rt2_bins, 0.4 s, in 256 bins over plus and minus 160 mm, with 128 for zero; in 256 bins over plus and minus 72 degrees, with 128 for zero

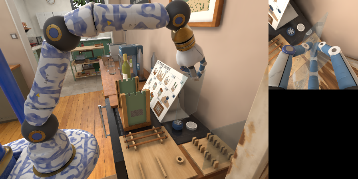R 657 -48 338, 51 17 -84, 41 -91 7, 0, tips 0 -9 146, 5 4 146, -5 4 146. Base. Camera 303 -470 539, 21 87 -44, 96 -27 -6

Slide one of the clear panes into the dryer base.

0 101 179 158 131 133 156 183 128 128 128 128 128 128 128 128 128 128 128 128
